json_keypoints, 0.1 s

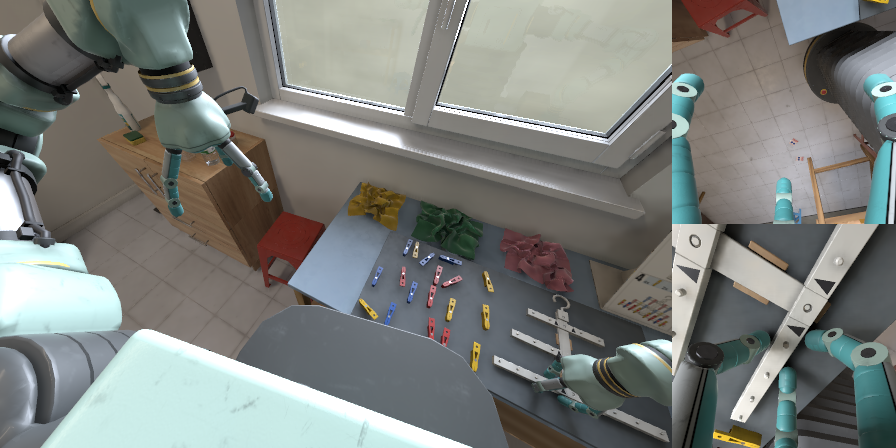R 289 -454 26, 0 1 -100, -98 20 0, 38, tips 0 -23 148, 24 17 147, -23 18 148. L 339 298 419, 0 0 -100, 0 -100 0, 142, tips 0 82 147, 71 -41 147, -71 -41 147. Base. Camera 98 21 679, 62 18 -76, 28 -96 0
{"right": {"points": [289.5, -454.6, 146.2, 317.9, -459.6, 26.1, 261.0, -448.1, 26.3], "thumb": [0.0, -23.2, 148.1], "index": [23.8, 16.8, 147.1], "middle": [-22.5, 17.6, 147.8]}, "left": {"points": [339.5, 298.5, 539.2, 339.3, 217.4, 419.2, 339.4, 379.5, 419.1], "thumb": [0.0, 82.0, 146.6], "index": [71.1, -41.0, 146.5], "middle": [-71.1, -41.0, 146.5]}, "base": [0.0, 0.0, 0.000]}

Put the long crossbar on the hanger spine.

{"right": {"points": [297.9, -415.1, 145.9, 324.5, -419.7, 25.8, 271.3, -408.9, 25.9], "thumb": [0.0, -24.6, 146.6], "index": [21.1, 12.5, 147.1], "middle": [-20.6, 12.7, 146.8]}, "left": {"points": [339.7, 298.7, 539.1, 339.5, 217.5, 419.2, 339.5, 379.6, 419.0]}, "base": [-0.1, 0.0, 0.000]}
